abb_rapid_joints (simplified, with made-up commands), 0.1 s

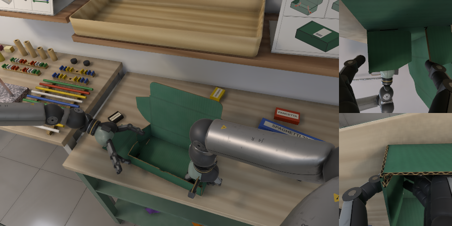R joints 104 35 -118 117 -66 -7 83, 486 -168 28, 14 -2 -99, 6 100 -1, 23, tips 0 -19 143, 23 24 146, 0 21 146, -23 19 146. L joints 87 59 -119 103 -8 34 -41, 513 107 64, 5 -90 -43, 99 -1 15, 104, tips 0 62 145, 23 -102 130, 0 -60 147, -23 -102 130. Torso joints 694. Base. Camera 142 -216 763, 61 27 -75, 35 -93 -6
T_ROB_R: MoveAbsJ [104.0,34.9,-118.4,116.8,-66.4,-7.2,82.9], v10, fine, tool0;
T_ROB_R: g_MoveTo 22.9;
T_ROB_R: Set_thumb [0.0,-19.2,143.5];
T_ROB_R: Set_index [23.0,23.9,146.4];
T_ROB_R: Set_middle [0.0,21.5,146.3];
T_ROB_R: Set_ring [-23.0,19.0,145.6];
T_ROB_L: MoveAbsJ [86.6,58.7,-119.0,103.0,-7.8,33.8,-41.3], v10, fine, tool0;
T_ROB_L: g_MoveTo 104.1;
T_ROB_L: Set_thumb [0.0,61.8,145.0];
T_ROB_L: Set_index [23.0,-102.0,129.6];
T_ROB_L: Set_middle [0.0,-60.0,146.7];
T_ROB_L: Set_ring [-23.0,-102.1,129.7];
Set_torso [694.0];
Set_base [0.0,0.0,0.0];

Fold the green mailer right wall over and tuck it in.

T_ROB_R: MoveAbsJ [103.9,36.4,-118.4,117.2,-65.6,-7.3,81.8], v60, fine, tool0;
T_ROB_R: g_MoveTo 6.2;
T_ROB_R: Set_thumb [0.0,-5.1,138.6];
T_ROB_R: Set_index [23.0,10.9,143.4];
T_ROB_R: Set_middle [0.0,10.4,143.3];
T_ROB_R: Set_ring [-23.0,12.0,143.6];
T_ROB_L: Set_thumb [0.0,61.7,144.4];
T_ROB_L: Set_index [23.0,-101.5,129.9];
T_ROB_L: Set_middle [0.0,-60.9,146.5];
T_ROB_L: Set_ring [-23.0,-102.5,129.5];
Set_base [0.0,-0.1,0.0];
